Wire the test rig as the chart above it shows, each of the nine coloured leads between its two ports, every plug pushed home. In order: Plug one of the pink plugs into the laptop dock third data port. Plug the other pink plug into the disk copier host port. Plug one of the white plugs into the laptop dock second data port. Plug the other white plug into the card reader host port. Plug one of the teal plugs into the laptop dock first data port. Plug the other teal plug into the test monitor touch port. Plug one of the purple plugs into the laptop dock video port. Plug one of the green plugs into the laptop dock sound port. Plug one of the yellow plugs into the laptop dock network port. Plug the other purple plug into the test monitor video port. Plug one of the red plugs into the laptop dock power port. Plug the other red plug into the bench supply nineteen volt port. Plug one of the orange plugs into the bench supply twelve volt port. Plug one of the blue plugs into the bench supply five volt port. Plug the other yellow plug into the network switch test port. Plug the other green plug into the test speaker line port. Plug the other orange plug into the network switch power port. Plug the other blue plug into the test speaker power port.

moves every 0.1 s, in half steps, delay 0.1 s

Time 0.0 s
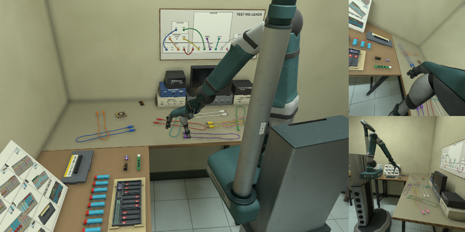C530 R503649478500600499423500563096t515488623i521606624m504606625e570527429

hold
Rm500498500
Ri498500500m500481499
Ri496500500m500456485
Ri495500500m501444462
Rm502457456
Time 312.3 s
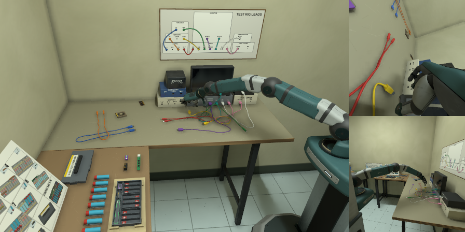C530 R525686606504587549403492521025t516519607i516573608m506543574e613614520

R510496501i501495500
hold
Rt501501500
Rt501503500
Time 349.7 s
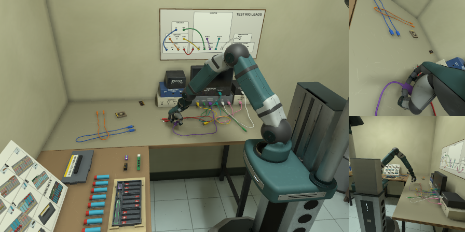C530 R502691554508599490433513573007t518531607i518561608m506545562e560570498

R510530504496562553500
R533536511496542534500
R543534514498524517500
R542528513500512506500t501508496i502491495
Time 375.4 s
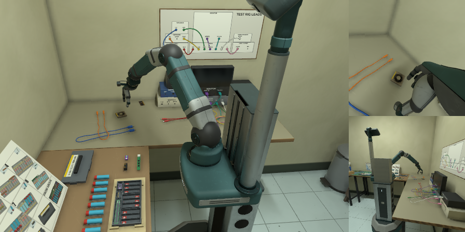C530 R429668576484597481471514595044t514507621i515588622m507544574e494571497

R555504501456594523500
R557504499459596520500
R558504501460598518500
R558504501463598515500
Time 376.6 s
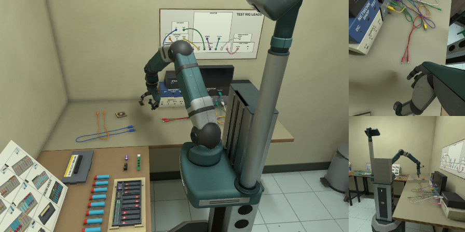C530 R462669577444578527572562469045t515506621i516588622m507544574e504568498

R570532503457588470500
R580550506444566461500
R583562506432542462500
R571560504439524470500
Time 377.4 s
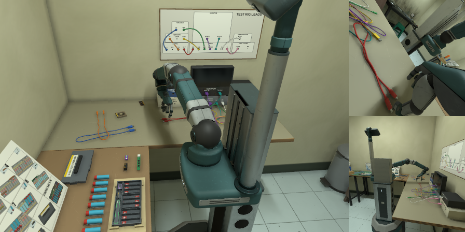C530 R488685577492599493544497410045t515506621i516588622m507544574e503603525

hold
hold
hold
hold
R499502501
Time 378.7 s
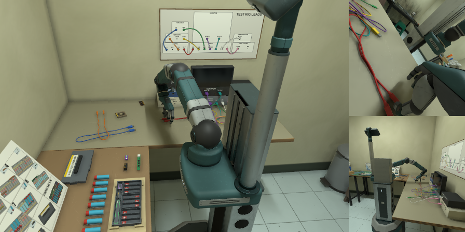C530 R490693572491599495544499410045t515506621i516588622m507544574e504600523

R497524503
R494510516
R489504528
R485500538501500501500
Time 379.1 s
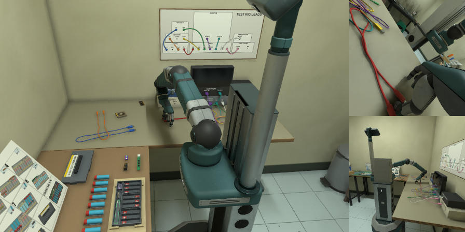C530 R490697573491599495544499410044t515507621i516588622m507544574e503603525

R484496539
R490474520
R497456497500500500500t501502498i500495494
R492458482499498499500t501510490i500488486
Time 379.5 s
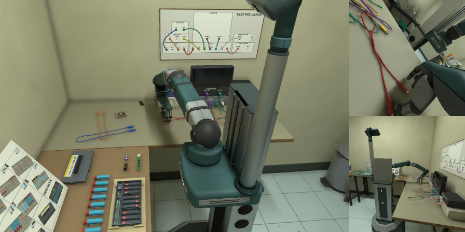C530 R487694579491599495545500411044t515507621i516588622m507544574e502611527

R483476480496496499500t501512486i500489487
R484492488i501491492
Rt501507494i501491498
R501500499499500499500t501509498i501489500
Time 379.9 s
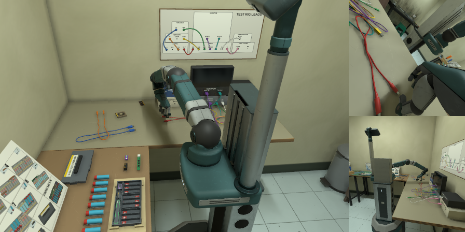C530 R485689576492599493547498412025t516519607i516574608m507544574e501606525

Rt500503499i500499499
Rt500503499i500498499m500500498
R500500500t501504500i500497500m499500500
Rt500497500i501496500
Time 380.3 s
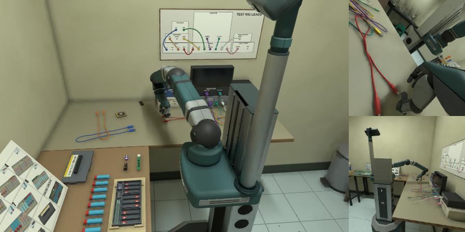C530 R485689576492599493546497411017t516524606i517569607m507544574e501606525

Rt500501499i501492498m500500498
Rt500503500i500498500m500500501
Rt501504500m500500501
Rt501504501
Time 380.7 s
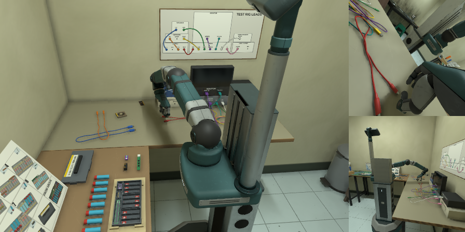C530 R485689576492599493546497411012t517527606i518563607m506543573e501606525

Rt500501500i500499500
R506514502500502500500t500502500i500501500
R513530506
R516544509500504500500i500501500
R515546508
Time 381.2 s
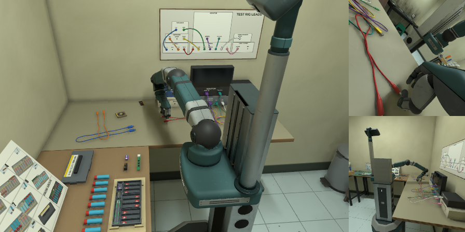C530 R486692576492599493546497411009t517529606i518564608m506543574e502608526

R510540504
R504530501
R500518500
hold
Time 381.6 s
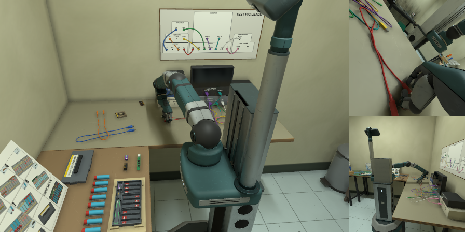C530 R488701578492599493544497410009t517530606i518564608m506543574e502614528

hold
R500504500500500500500t500505500i500496500
hold
hold
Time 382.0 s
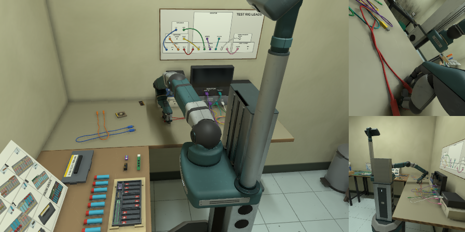C530 R488701578492599493544497410007t517532606i518563607m506543574e502614528

Ri500496500
Ri500496501
Rt500499501i500496501
Rt500496501i500496501
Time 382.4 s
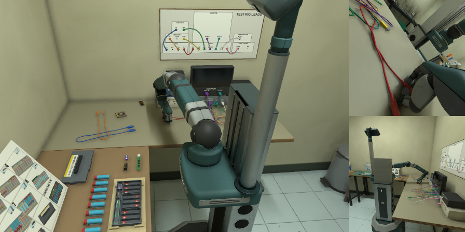C530 R488701578492599493544497410002t517535606i518560607m506543574e502614528

Rt500496500i500495500
R499504501
Ri500495500
Ri500496500
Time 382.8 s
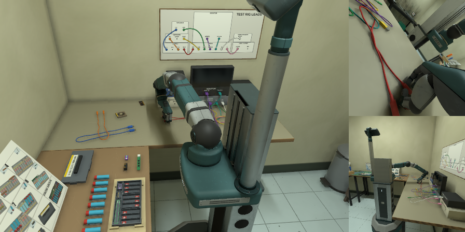C530 R488701577492599493544497410004t517531606i519556607m506543574e502614528

Ri500496500
Rt500501500i500499500
Rt501503499i501498499m500500498
R500504503499496504500t501504499m500500497
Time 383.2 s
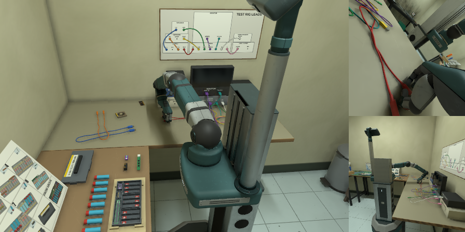C530 R488701577492599493544497410003t517531606i519555608m506543574e502614528

R501502501495488509500i501497499m500500497
R501502501492482515500m500500497
R501502501490478518500t500502499i500496499m500500497
R501502501491482513500m500500497
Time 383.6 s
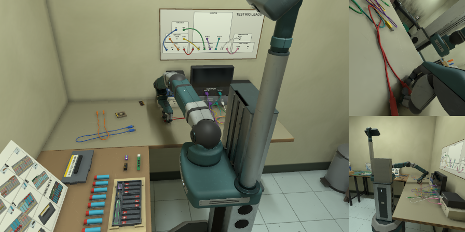C530 R488701577486598488552497415001t518534606i519555607m506544571e503615528

R500504500495490509500m500500497
R500504500
Rm500500497
hold
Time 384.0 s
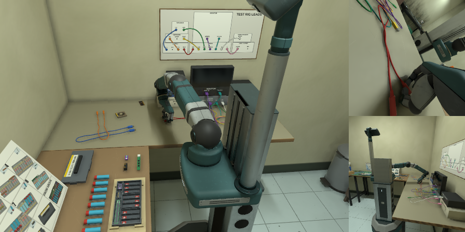C530 R488701577481597484558498418000t518534606i519555607m506544567e503616528

Rt500505497i502493496m500501498
Rt501511494i503488493
R500492500t501515492i503484490
R500470500m500500499
R501452501504488514500t501516492i504483490m500500498
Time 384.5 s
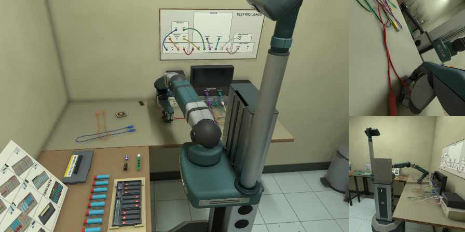C530 R488700577482597484558498418000t518535606i519554607m506544565e503615528

R510450504512464538500
R517460507520442555500i504484489m500501499
R519472509528426559500
R518482510533416556500
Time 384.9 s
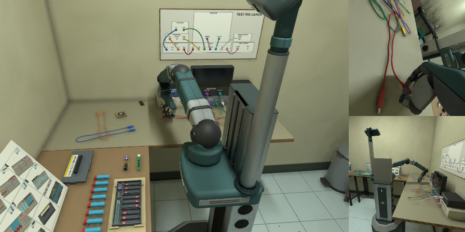C530 R489691578464592485573518434000t517535606i519554608m506545563e507599524

R518488510537412549500
R518488510539408540500
R518488510542406531500
R515488510542404521500
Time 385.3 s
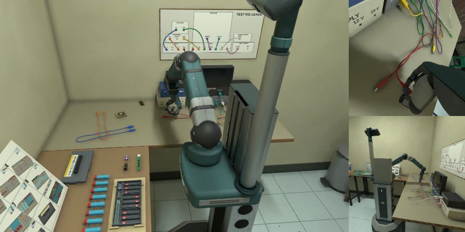C530 R492688580444580477582556494000t517535606i519554608m506545563e514583516

R516488512545402513500
R516488512547402504500
R516488512548404497500
R516488512549404487500
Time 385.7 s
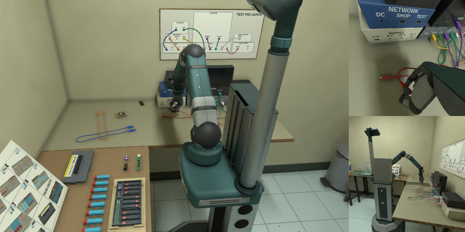C530 R496686582456583466556555562000t517535606i519554608m506545563e518574509

R516488512550406480500
R513488512551408473500
R512488511552412466500
R512488508547420462500
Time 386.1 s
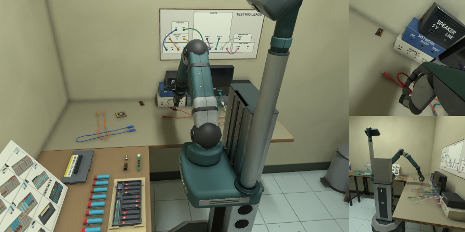C530 R501684585488597478505522597000t517535606i519554608m506545563e520568503

R510490506540434464500i504484487
R506492505531454471500
R503498503516478485500
hold
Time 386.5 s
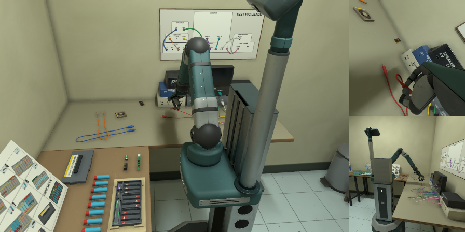C530 R504682588516598509461499592000t517535606i519554608m506545563e520565500

hold
hold
R507502507495488488500
R516504515488472474500
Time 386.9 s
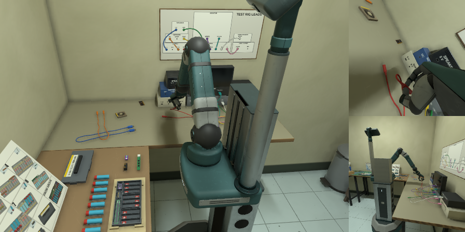C530 R504682588518598511458498590000t517535606i519554608m506545563e520565499

R528506522484458464500
R534506525480448459500
R538504526479440457500
R541504529476438460500
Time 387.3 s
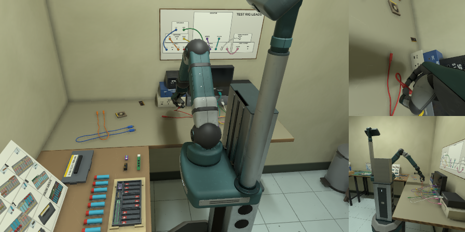C530 R511683592541591509434522572000t517535606i519554608m506545563e521568503

R546502530474436463500
R549500532473436468500
R551500539473434471500
R554504548475436477500
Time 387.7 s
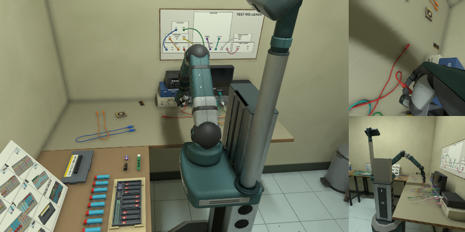C530 R521683599557581516419551530000t517535606i519554608m506545563e522575511

R553514560479452484500
R548522566487472491500
R538526566
R527524554499498499500
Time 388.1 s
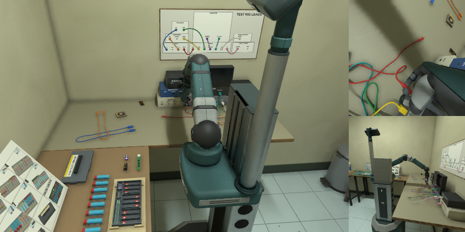C530 R531686611559578522421561499000t517535606i519554608m506545563e525588522

R516514533
hold
hold
hold
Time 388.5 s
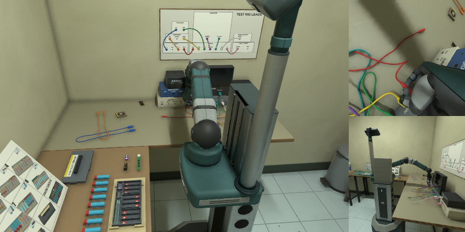C530 R534688617559578522421561498000t517535606i519554608m506545563e527598527

hold
hold
R501500499t503515493i504483487
hold
hold
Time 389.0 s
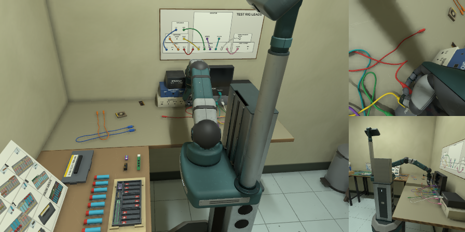C530 R534688617559577522421561499000t517535606i519554608m506545563e527598527

R500498500
hold
hold
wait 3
B494500500
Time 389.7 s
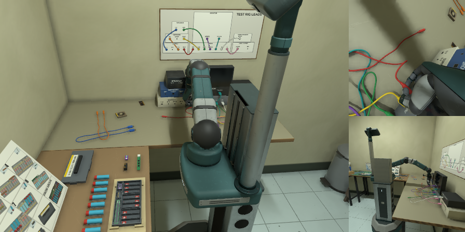C530 R534688617559577522421561499000t517535606i519554608m506545563e527598527

B480500501
B465500502
B457500503
B460500503
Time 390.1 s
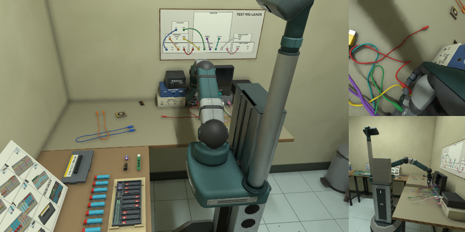C530 R543688618559577522421561498000t517535606i519554608m506545563e534598527

R497500500 B474500503
hold
Rt503517490i504483488
hold
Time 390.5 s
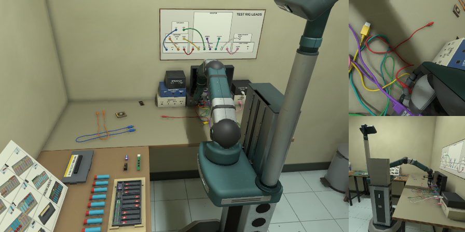C530 R551688619559577523421561498000t517535606i519554608m506545563e545598528

hold
hold
hold
hold
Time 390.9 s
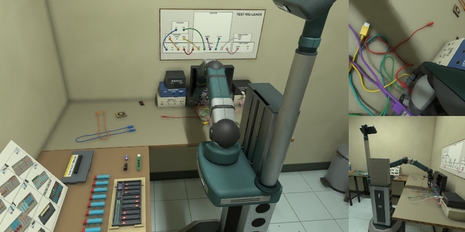C530 R550688619559577523421561498000t517535606i519554608m506545563e545598528

R481500497
R461500495499500501500
R444500494
R442500494499502501500
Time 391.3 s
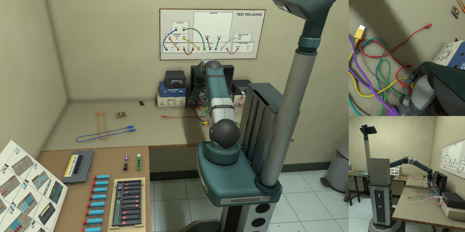C530 R545688618559578522420561498000t517535606i519554608m506545563e543598528

R443500495499502501500
R451500494499502501500
R469500496
hold
